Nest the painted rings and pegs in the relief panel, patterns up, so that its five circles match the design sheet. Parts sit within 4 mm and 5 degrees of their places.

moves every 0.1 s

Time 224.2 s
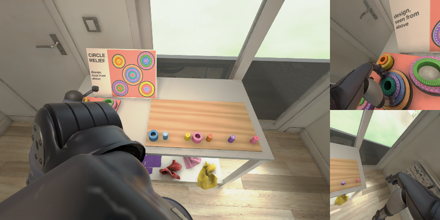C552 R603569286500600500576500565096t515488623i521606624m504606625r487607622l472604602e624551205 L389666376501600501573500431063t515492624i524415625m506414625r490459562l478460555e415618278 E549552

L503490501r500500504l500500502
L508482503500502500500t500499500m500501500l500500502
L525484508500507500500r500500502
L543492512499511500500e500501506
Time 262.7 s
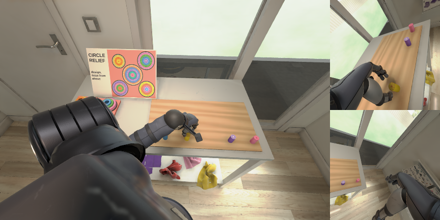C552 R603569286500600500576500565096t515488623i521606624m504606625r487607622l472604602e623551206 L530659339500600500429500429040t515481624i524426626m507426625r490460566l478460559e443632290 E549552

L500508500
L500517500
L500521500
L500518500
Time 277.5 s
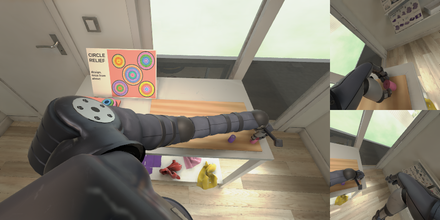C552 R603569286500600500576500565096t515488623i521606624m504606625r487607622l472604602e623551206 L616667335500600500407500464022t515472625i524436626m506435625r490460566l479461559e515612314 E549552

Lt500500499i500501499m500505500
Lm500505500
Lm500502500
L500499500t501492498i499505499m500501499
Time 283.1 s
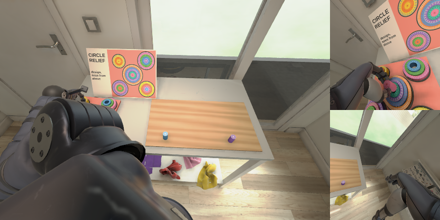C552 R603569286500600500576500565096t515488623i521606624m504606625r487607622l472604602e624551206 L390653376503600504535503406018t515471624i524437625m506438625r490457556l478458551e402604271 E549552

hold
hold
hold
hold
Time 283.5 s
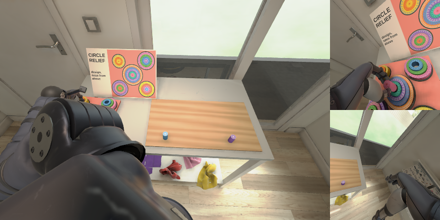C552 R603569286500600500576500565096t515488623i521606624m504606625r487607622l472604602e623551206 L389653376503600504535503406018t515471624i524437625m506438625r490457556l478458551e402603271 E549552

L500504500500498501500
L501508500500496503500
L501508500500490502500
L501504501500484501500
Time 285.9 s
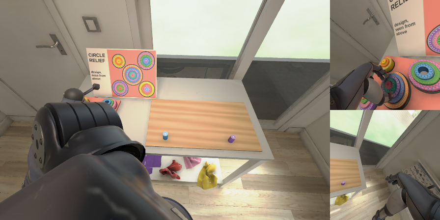C552 R603569286500600500576500565096t515488623i521606624m504606625r487607622l472604602e624551205 L394659375499600504570504429041t515481624i524426626m506425625r490459565l478460559e414617275 E549552

L547495486499509500500e505503483
L551498485499510500500m501500500e505503483
L551500486499511499500e507504485
L551501486499512499500e508504486
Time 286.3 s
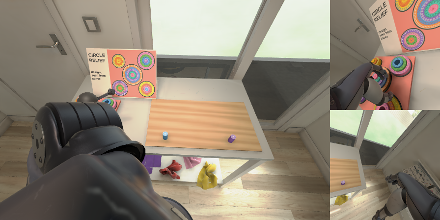C552 R603569286500600500576500565096t515488623i521606624m504606625r487607622l472604602e623551206 L415658368499600503559503419041t515481624i524426626m507425625r490460566l478460559e417619268 E549552

L551501485499512499500e507503487
L550501485499513500500e506502488
L550501485500514500500e502500490
L550500485500515499500e497497494
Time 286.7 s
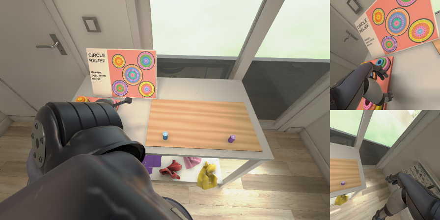C552 R603569286500600500576500565096t515488623i521606624m504606625r487607622l472604602e623551206 L437658362499600503542503409041t515481624i524426626m507425625r490460566l478460559e419620263 E549552

L550501484499516499500e497497496
L550500485499517499500e500499498
L549501485499517500500e501500500
L548501485499518500500e500501503
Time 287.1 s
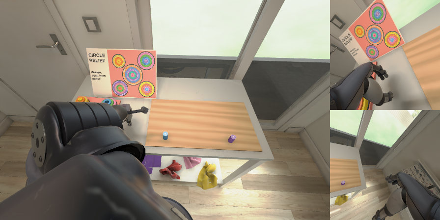C552 R603569286500600500576500565096t515488623i521606624m504606625r487607622l472604602e624552206 L458659355500600502518502402041t515481624i524426626m507425625r490460566l478460559e419619262 E549552

L546500485499518499500e499501505
L543500485499518499500
L541500486500518500500
L540501487500518500500
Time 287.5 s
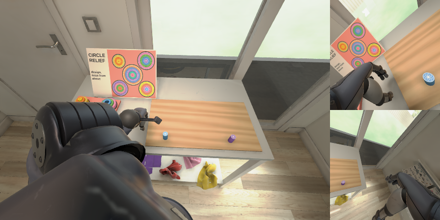C552 R603569286500600500576500565096t515488623i521606624m504606625r487607622l472604602e624551206 L477659349500600502491502400041t515481624i524426626m507425625r490460566l478460559e419620264 E549552

L540500487499518500500
L539500486499518500500
L537500487499517500500
L535501488499516499500
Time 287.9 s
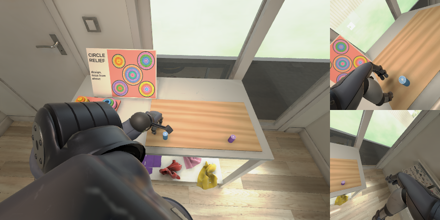C552 R603569286500600500576500565096t515488623i521606624m504606625r487607622l472604602e623551206 L493659343500600500466500406041t515481624i524426626m507425625r490460566l478460559e421622271 E549552

L530500490500514499500
L522500492500511500500e502502515
L514500495500507500500
L506500498
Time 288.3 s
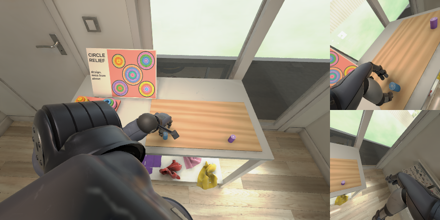C552 R603569286500600500576500565096t515488623i521606624m504606625r487607622l472604602e623551205 L502659340500600500453500412041t515481624i524426626m507425625r490460566l478460559e422623276 E549552

hold
hold
L500509500
L500518500
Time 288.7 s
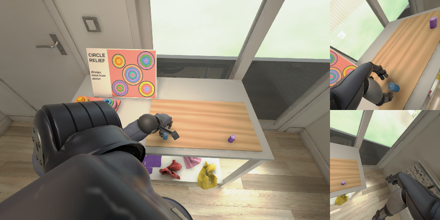C552 R603569286500600500576500565096t515488623i521606624m504606625r487607622l472604602e623551206 L502661340500600500453500412041t515481624i524426626m507425625r490460566l478460559e422623276 E549552

L500520500
L500517500
L500511500
hold
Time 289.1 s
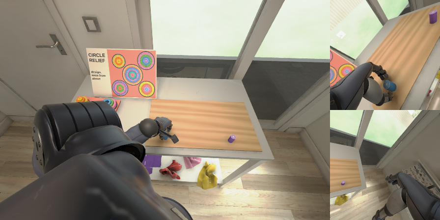C552 R603569286500600500576500565096t515488623i521606624m504606625r487607622l472604602e623551206 L502667340500600500453500412041t515481624i524426626m507425625r490460566l478460559e423624274 E549552

hold
Lt500496500i500506500m500504500
Lt500495500m500505500
Lt500495500i500507500m500505500
Lt500495500i500507500m500505500
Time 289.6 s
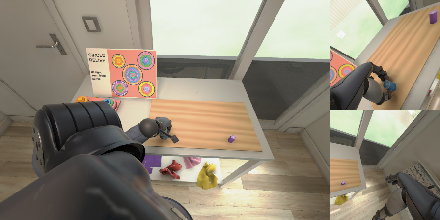C552 R603569286500600500576500565096t515488623i521606624m504606625r487607622l472604602e623551206 L502667340500600500453500412032t515478625i524431626m507429625r490460566l478460559e423624274 E549552

Lt500496500i500507500m500505500
Lt500495500i500507500m500505500
Lt500495500i500507499m500505500
Lt499500500i500502499m500505500
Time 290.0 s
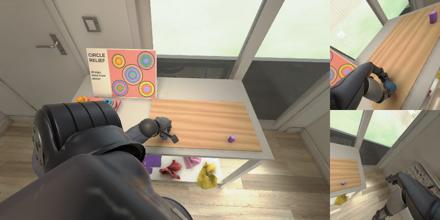C552 R603569286500600500576500565096t515488623i521606624m504606625r487607622l472604602e623551206 L502667340500600500453500412021t515474625i524438626m507436625r490460566l478460559e423624274 E549552

Lm500505500
Lt500500499m500503500
L500498500t501489498i499505499m499502499
L500494500t502483496i499508498m499503498r500500497l501500498
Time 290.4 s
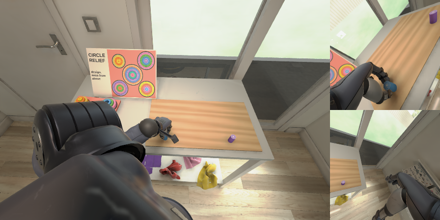C552 R603569286500600500576500565096t515488623i521606624m504606625r487607622l472604602e623551206 L502667340500600500453500412021t515475625i524439626m507439626r490460566l478460559e423624274 E549552

L500488500m499504497
L500483500i498509497m500505497r500500497l501499497
L500481499r500500497
L500487500m500505498r500500497l500500498
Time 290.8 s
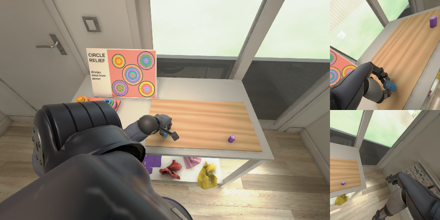C552 R603569286500600500576500565096t515488623i521606624m504606625r487607622l472604602e623551206 L502661340500600500453501412018t515472624i524439626m506439625r490460562l479460556e422623276 E549552

L500495500t501485496r500500497l500500498
Li498510497r500500497l500500498
Lm500506498l500499498
L498500501499499500500t502484496r500499498l500499498
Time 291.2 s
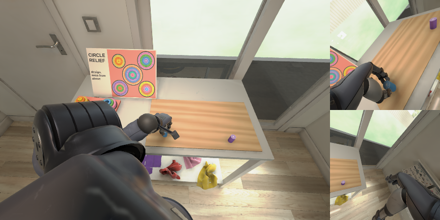C552 R603569286500600500576500565096t515488623i521606624m504606625r487607622l472604602e623551206 L502659340500600500453500412018t514472624i524439626m506439625r491460559l479459554e422623276 E549552

L486499505499496500500l500499498
L473497510500491500500t502483496r499499499l500499498
L459495514500487500500r499499499
L450495515500484499500t502483495i498511496m500507497
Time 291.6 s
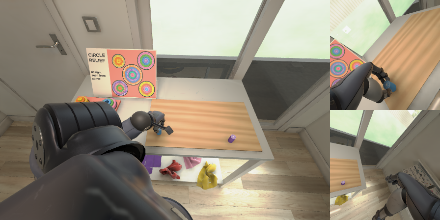C552 R603569286500600500576500565096t515488623i521606624m504606625r487607622l472604602e623551205 L491658344500600500464500407018t514472625i524439626m506439625r490459557l478458551e418621273 E549552

L446495515500483499500r500499499e482483481
L445495514500482500500t503482495r500498499
L444495512500483500500
L444495510500484500500
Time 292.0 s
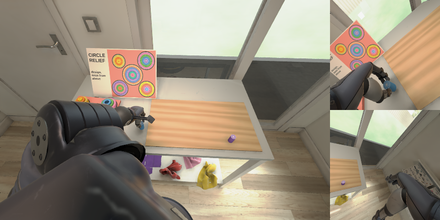C552 R603569286500600500576500565096t515488623i521606624m504606625r487607622l472604602e624551206 L468656350502600500489500401018t514472625i524439626m506439625r490457556l478458551e412614264 E549552

L444495508500484500500
L444495506500485500500
L444495504500486500500
L444494503501486500500
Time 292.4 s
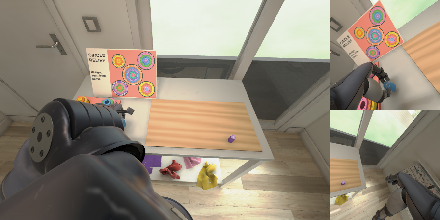C552 R603569286500600500576500565096t515488623i521606624m504606625r487607622l472604602e624551206 L444654353503600500511500401018t514472625i524439626m506439625r490457556l478458551e408607257 E549552

L444495501500487500500e502495482
L444495499500488500500e503496484
L447497497500489500500
L452499496501491500500
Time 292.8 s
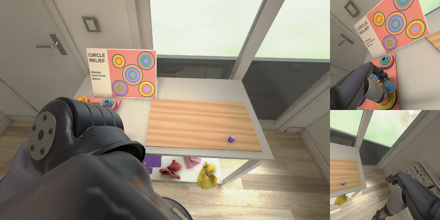C552 R603569286500600500576500565096t515488623i521606624m504606625r487607622l472604602e623551206 L420652353504600501529500404018t514472625i524439626m506439625r490457556l478458551e408604250 E549552

L462501496501493500500
L472502496500495500500
L485502498
hold
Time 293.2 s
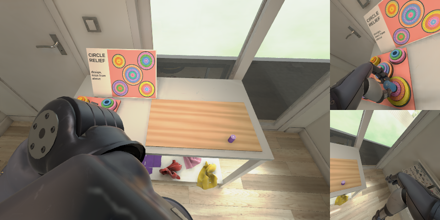C552 R603569286500600500576500565096t515488623i521606624m504606625r487607622l472604602e624551206 L408653351504600501536500407018t514472625i524439626m506439625r490457556l478458551e407601248 E549552

L500500500
hold
hold
L501504500500498501500
L501509500500496501500
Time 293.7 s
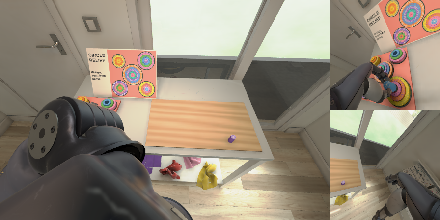C552 R603569286500600500576500565096t515488623i521606624m504606625r487607622l472604602e624551206 L408653351503600501537500407018t514472625i524439626m506439625r490457556l478458551e407602248 E549552

L500508500500490501500
L500504500500484500500
L501502500500481500500
L500502500500481500500
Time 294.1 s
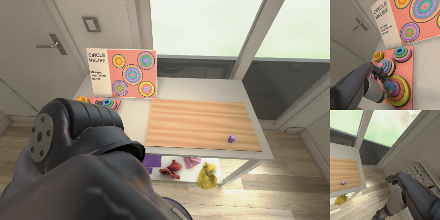C552 R603569286500600500576500565096t515488623i521606624m504606625r487607622l472604602e624551206 L408656351503600502555500416018t514472625i524439626m506439625r490457556l478458551e414610249 E549552

L500503499500481500500
L500506500500482500500
L500515500499489501500e511512507
L500522500499496500500t502486496i499509497m500505498
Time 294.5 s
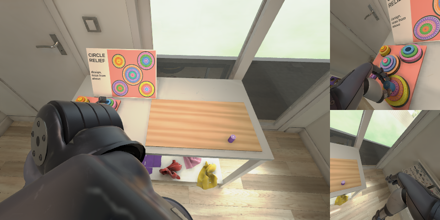C552 R603569286500600500576500565096t515488623i521606624m504606625r487607622l472604602e623551206 L407659351502600502573500432018t514472625i524439626m506439625r490457556l478458551e420617252 E549552

L500517500t501495499i500503499m500502499
L500508500t500501500i500499500m500499500
Lt500502500i499498500m500498500
L500501500t500503500i499497500m500497500
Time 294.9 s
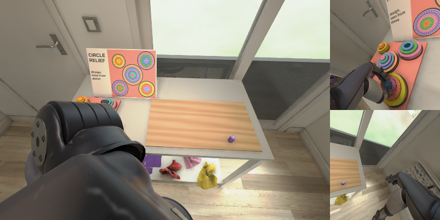C552 R603569286500600500576500565096t515488623i521606624m504606625r487607622l472604602e624551206 L408664351502600502573500432022t514474625i524437626m506437625r490457556l478458551e422618252 E549552

Lt500504500i500496500m500496500
Lt501509500i500488500m500489500r500502504l501502502
Lt501506499i500488499r500501503l500501503
Lt501503500i499489499r500502507l501502505
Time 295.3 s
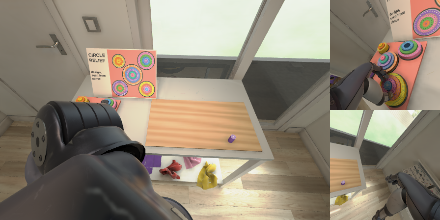C552 R603569286500600500576500565096t515488623i521606624m504606625r487607622l472604602e623551206 L408664351502600502573500432039t515482625i524427626m506428625r490459559l478459553e422618252 E549552

Lt500499500i500497500r500500504l500501504
L502492501500501500500i500501500r500500504
L505483503500502501500r500500502l500500502
L519483512500507501500i500502500r500500502
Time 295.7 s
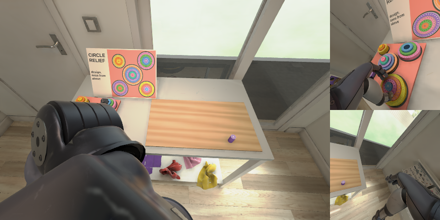C552 R603569286500600500576500565096t515488623i521606624m504606625r487607622l472604602e624551206 L408660352502600502572500431041t515481625i524425625m506426625r490459564l478460557e421618253 E549552

L536491522500513500500r500500502l500500502e493502520
L546496528500517500500e488499527
L549499528500518500500r500501501e490499530
L550500527500518500500
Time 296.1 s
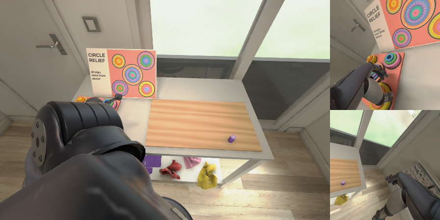C552 R603569286500600500576500565096t515488623i521606624m504606625r487607622l472604602e623551205 L426658362502600502555500417040t515481625i524426625m506426625r490459566l478460559e417618263 E549552

L551500525500518499500l501501501
L552500522500518499500
L552500520500518500500
L553500518500518500500e504503533
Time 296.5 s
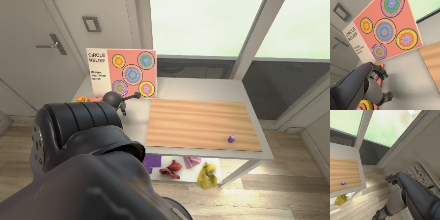C552 R603569286500600500576500565096t515488623i521606624m504606625r487607622l472604602e623551206 L448658372502600501531500405040t515481625i524426625m506426625r490460566l479461560e419621277 E549552

L554500517500517500500
L554500514500517500500
L554500511500517500500
L555500508500517499500
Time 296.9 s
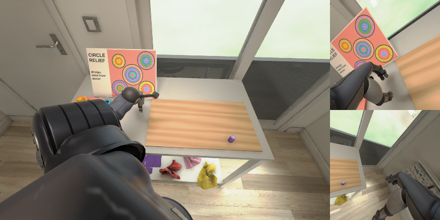C552 R603569286500600500576500565096t515488623i521606624m504606625r487607622l472604602e624551205 L472658378501600500506500400040t515481625i524426625m506426625r490460566l479461560e423622291 E549552

L556500506500517499500
L556500503500516500500
L556500500500516500500
L556499497500516499500
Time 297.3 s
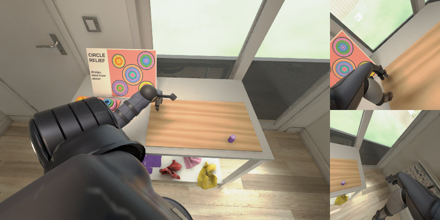C552 R603569286500600500576500565096t515488623i521606624m504606625r487607622l472604602e624551206 L496658380501600499482500402040t515481625i524426625m506426625r490460566l479461560e432624302 E549552

L556500494500516499500
L555500491501516500500
L555500489500515500500e526502517
L554500486500515499500
